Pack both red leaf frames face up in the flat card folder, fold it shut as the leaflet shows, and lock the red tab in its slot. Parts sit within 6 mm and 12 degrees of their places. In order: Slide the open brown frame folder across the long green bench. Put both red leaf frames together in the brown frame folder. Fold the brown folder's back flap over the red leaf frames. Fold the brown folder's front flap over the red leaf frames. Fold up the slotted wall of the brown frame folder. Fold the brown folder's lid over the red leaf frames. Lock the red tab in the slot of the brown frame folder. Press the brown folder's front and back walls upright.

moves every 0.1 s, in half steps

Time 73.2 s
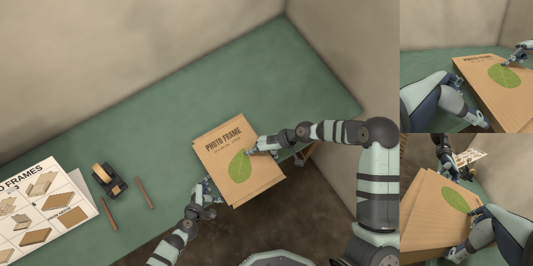C569 R531818346481597485402483512060t513491602i513591603m506536562r492534555e593720327 L493823318570562535545499411061t513510603i513411604m505463562r492467556e443753228

Ri501500499 L472490477507482502500
Ri500499500 L466490474508486506500i501500500
Ri500499500 L476492482507492504500i496499499
Rt502502501 Li495499499
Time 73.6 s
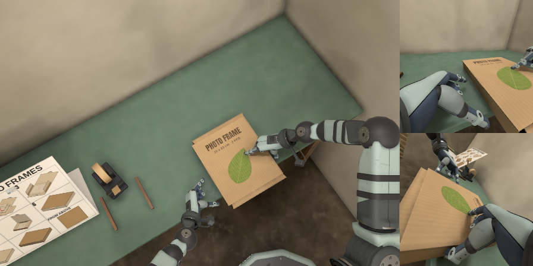C569 R531818346481597485402483512060t514491602i513592603m506536562r492534555e593720327 L487821314565562545554504416060t513510603i518413605m505463562r492467556e440753222

hold
Ri500498500
Ri500498500
Ri500498500
Ri500498500
hold
hold
Ri499498500
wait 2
Rt501502500
